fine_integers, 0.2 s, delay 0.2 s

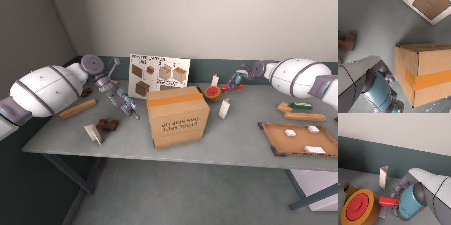R 962 -516 907, 13 35 -93, 94 -35 0, 24, tips 18 41 153, 32 76 154, 7 96 151. L 674 83 1007, -72 -65 -25, -30 -3 95, 38, tips 22 -18 153, 21 -98 155, 8 -55 93. Base. Head -7 43. Camera 212 -10 1415, 73 -9 -68, -12 -99 0
96168,-51636,90733,-23781,-16488,-4609,2437,1813,4115,15268,3224,7554,15426,659,9629,15133,67356,8321,100652,16151,-8894,-4613,3836,2157,-1766,15342,2133,-9820,15460,835,-5462,9295,0,0,0,-1199,7462

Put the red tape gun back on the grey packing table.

95558,-53391,85394,-23933,-16541,-4285,963,2882,7275,13976,2913,5161,14478,656,9623,15138,67389,8342,100649,16144,-8895,-4615,3847,2163,-1725,15339,2125,-9826,15461,855,-5430,9259,-5,3,-4,-1199,7462
